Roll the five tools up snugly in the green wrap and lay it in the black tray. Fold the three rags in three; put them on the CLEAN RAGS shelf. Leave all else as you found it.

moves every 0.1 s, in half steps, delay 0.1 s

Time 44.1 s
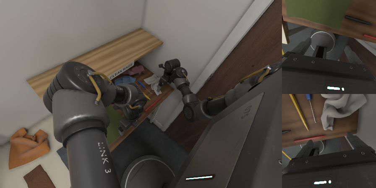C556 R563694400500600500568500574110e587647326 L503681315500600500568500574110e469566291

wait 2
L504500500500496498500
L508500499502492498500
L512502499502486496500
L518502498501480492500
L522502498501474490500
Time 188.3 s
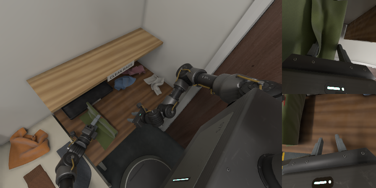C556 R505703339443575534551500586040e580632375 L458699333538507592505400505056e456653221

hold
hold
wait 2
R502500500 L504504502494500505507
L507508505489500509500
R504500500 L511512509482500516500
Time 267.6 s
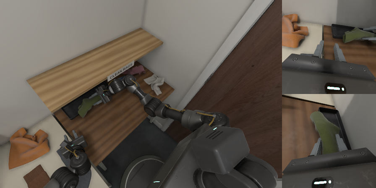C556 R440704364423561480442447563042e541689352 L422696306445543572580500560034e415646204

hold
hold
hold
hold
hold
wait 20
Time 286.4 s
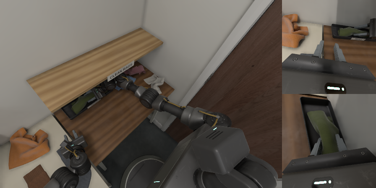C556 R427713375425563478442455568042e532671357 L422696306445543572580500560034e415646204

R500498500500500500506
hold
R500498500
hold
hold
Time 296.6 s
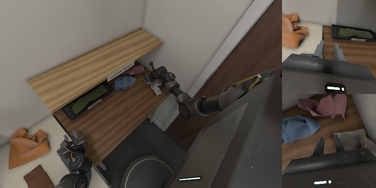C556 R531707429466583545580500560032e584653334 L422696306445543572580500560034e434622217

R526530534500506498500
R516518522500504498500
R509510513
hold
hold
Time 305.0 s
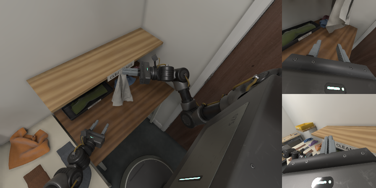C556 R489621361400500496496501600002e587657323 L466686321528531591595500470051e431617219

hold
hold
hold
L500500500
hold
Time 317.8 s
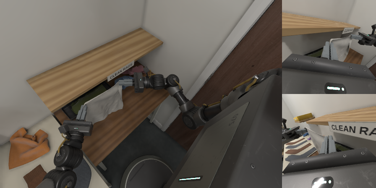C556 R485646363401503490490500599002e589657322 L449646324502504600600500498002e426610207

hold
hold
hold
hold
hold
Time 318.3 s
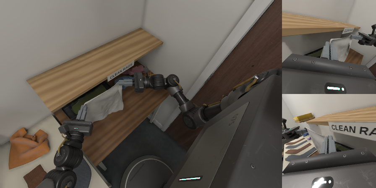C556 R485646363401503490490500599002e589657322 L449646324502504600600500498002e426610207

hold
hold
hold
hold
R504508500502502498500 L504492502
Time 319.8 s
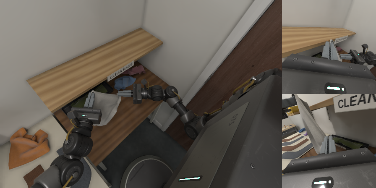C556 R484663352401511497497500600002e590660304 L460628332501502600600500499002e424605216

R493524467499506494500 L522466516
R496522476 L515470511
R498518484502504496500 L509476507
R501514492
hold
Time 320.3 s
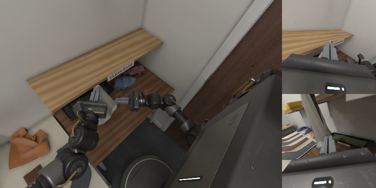C556 R481666345401512501501500600002e589660297 L464623335502502600600501498002e424605219

R504510502499500494500
hold
hold
hold
hold
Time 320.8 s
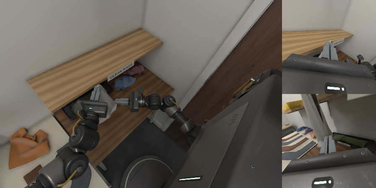C556 R481667345401512501501500600002e589660296 L465623335502503600600501498002e424604220

hold
hold
hold
hold
hold
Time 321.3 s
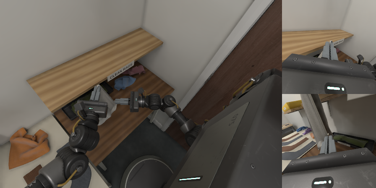C556 R481666345401512501501500600002e589660296 L465623335502503600600501498002e424604220

hold
R500500500500500500500
hold
L498488500
hold
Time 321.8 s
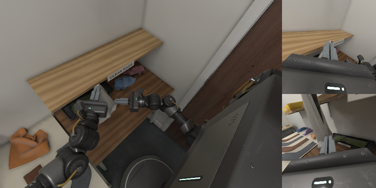C556 R481666345401511501501500600002e589660296 L465622335502502600600501498002e424604220

hold
R506510501500500496510
R508514503499500494507
R508514503
R502504502502500496500
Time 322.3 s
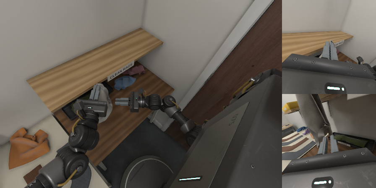C556 R482667345401513501501500600008e589660297 L464621336501500600600500499002e424605220

R506500501502500498518
R514498501
R524502500500500500522
R532512499
R534518499
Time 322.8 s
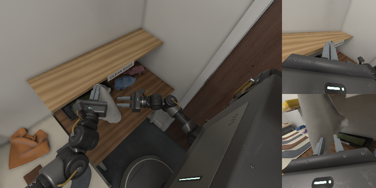C556 R484668345401514501501499600031e592660296 L464621335501500600600500499002e424605220

R530520501 L500500500
R524518502
R516514500
R510508499
R504502500
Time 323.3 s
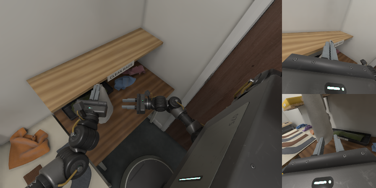C556 R491672345401514501501499600031e597660296 L464621336501500600600500499002e424605220

hold
hold
hold
hold
hold
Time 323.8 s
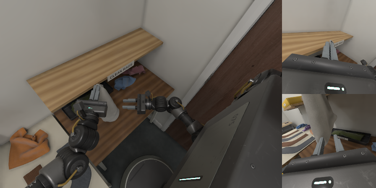C556 R492673345401514501501499600031e598660296 L464621336501500600600500499002e424605220

hold
hold
hold
hold
hold
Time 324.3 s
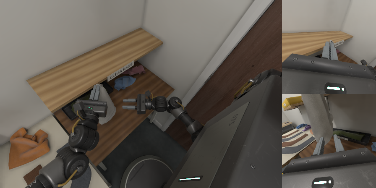C556 R492673345401514501501499600031e598660296 L464621335501500600600500499002e424605220

hold
hold
hold
hold
hold
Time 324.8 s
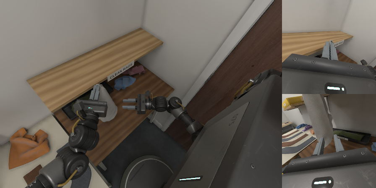C556 R492673345401514501501499600031e598660296 L464621335501500600600500499002e424605220

hold
hold
hold
hold
hold
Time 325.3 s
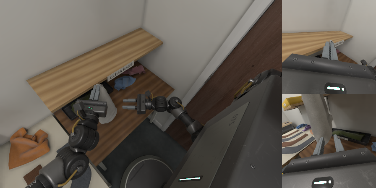C556 R492673345401514501501499600031e598660296 L464621335501500600600500499002e424605220

hold
hold
hold
hold
hold
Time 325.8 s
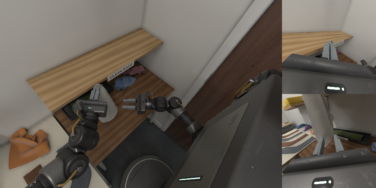C556 R492673345401514501501499600031e598660296 L464621335501500600600500499002e424605220

hold
hold
hold
hold
hold
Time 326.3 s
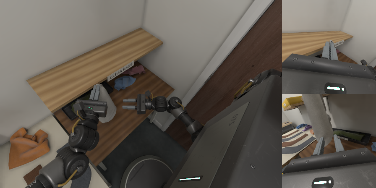C556 R492673345401514501501499600031e598660296 L464621335501500600600500499002e424605220

hold
hold
hold
hold
hold
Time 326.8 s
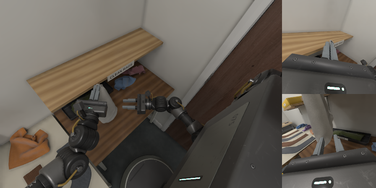C556 R492673345401514501501499600031e598660296 L464621335501500600600500499002e424605220

hold
hold
hold
hold
hold
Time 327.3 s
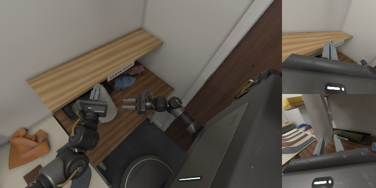C556 R492673345401514501501499600031e598660296 L464621335501500600600500499002e424605220

hold
hold
hold
hold
hold
hold
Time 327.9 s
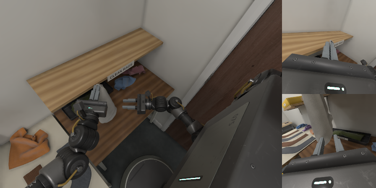C556 R492673345401514501501499600031e598660296 L464621335501500600600500499002e424605220

hold
hold
hold
hold
hold
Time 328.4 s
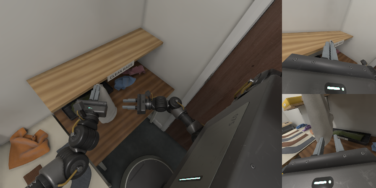C556 R492673345401514501501499600031e598660296 L464621335501500600600500499002e424605220

hold
hold
hold
hold
hold
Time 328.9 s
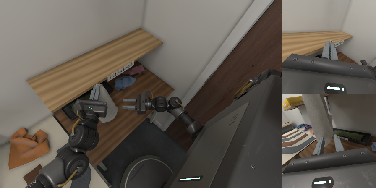C556 R492673345401514501501499600031e598660296 L464621335501500600600500499002e424605220

hold
hold
hold
L500500498501502506500
L500500496499506514500
L499500492498510522500
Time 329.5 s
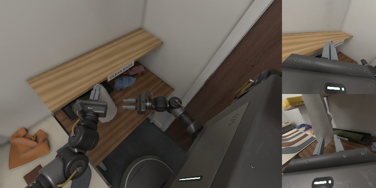C556 R492673345401514501501499600031e598660296 L464621335503500600600504497002e424604219

L499500490497514528500
L499500488495516533500
L499500488495516533500
L501500488495516533500
L501500488497516532500
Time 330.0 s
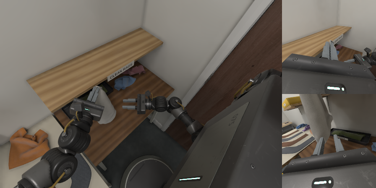C556 R492673345401514501501499600031e598660296 L464622333514505599595528486002e421597216

L501500490497516532500
L499502490497516532500e487458495
L499500490497516532500e488456497
L499500490499516532500e490460497
L501500490499518532500e491464495
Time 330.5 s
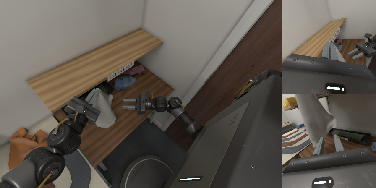C556 R492673345401514501501499600031e598660296 L464622330525512596581553473002e417588214

L499502490499518532500e494466497
L499500490501518530500
L499500492503518530500
L501500492503518530500
L501500492503520532500
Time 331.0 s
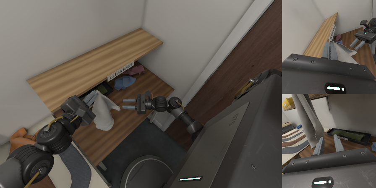C556 R492673345401514501501499600031e598660296 L464622327536520591556574462002e416579213

L501500492505520530500
L501502492505520530500
L499500494505520530500
L499500494505520530500
L501500494507522529500
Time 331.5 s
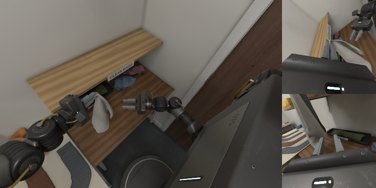C556 R492673345401514501501499600031e598660296 L464622326544526586530586459002e415574214

L501502494507522527500e499472512
L499500494507522527500
L501500494507522527500
L501500494509522527500
L501500494509522527500e498490502
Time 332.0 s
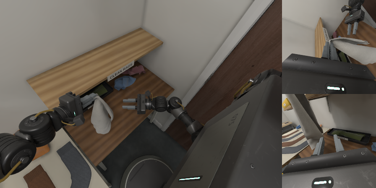C556 R492673345401514501501499600031e598660296 L464622324554533578498593462002e415566217

L501502494507522527500
L499500494507520527500
L499500494507520525500
L502500496506516521500
L502500498504512516500
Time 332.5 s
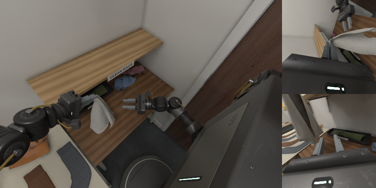C556 R492673345401514501501499600031e598660296 L464623323558540571473592470002e415563218

L502500498503508512500
L500500498
hold
hold
hold
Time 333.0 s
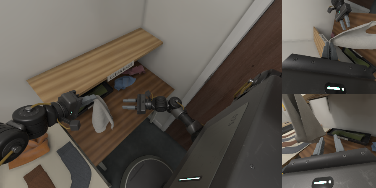C556 R492673345401514501501499600031e598660296 L464623322559542569466590474002e416560219

hold
hold
hold
hold
hold
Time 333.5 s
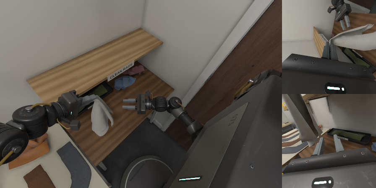C556 R492673345401514501501499600031e598660296 L464623322559542569466590473002e415560219

hold
hold
hold
hold
hold
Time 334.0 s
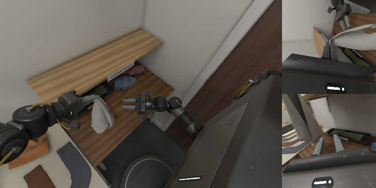C556 R492673345401514501501499600031e598660296 L464623322559542569466590473002e415560219

hold
hold
hold
hold
hold
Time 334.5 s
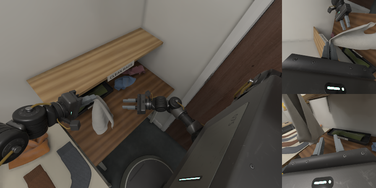C556 R492673345401514501501499600031e598660296 L464623322559542569466590473002e415560219

hold
hold
hold
hold
hold
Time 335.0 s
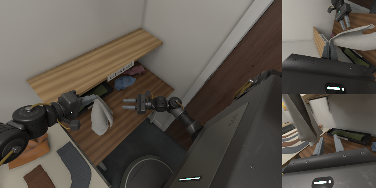C556 R492673345401514501501499600031e598660296 L464623322559542569466590473002e415560219

hold
hold
hold
hold
hold
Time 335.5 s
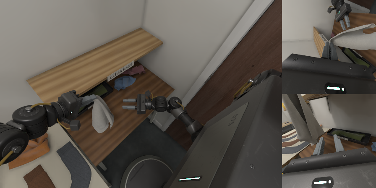C556 R492673345401514501501499600031e598660296 L464623322559542569466590473002e415560219

hold
hold
hold
hold
hold
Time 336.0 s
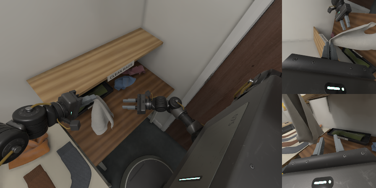C556 R492673345401514501501499600031e598660296 L464623322559542569466590473002e415560219

hold
hold
hold
hold
hold
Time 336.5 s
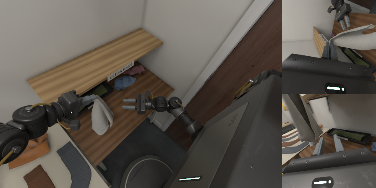C556 R492673345401514501501499600031e598660296 L464623322559542569466590473002e415560219

hold
hold
hold
hold
hold
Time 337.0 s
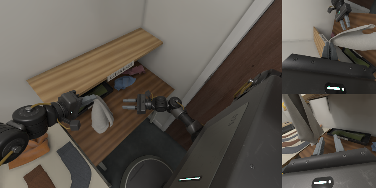C556 R492673345401514501501499600031e598660296 L464623322559542569466590473002e415560219

hold
hold
hold
hold
hold
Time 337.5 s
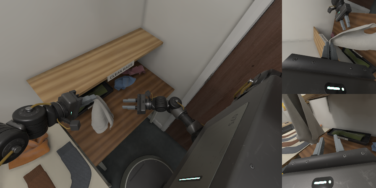C556 R492673345401514501501499600031e598660296 L464623322559542569466590473002e415560219

hold
hold
hold
hold
hold
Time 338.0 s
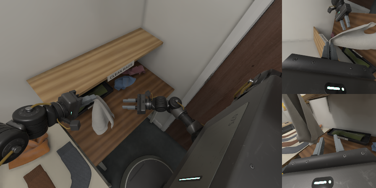C556 R492673345401514501501499600031e598660296 L464623322559542569466590473002e415560219

hold
hold
hold
hold
hold
